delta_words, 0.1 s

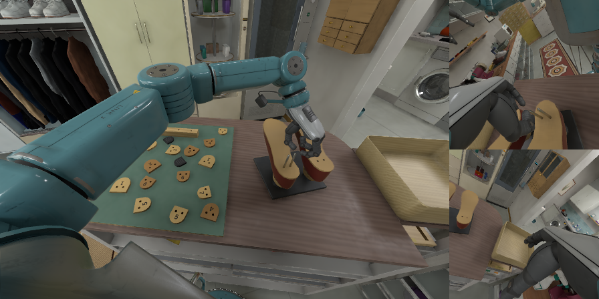R 500 109 71, 0 100 0, 45 0 89, 96, tips 15 -12 123, 21 106 124, 4 106 125. L 209 334 327, 0 100 0, -68 0 74, 4, tips 17 -33 106, 18 -61 108, 7 -44 73. Base. Head 27 45. Camera 512, 0 70 71, 100 0 0

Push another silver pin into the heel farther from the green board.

R right 0 L left 19 up 12 away 12 ccw 1 open 6t500504500i499497500m500500502 B500500500 E499500
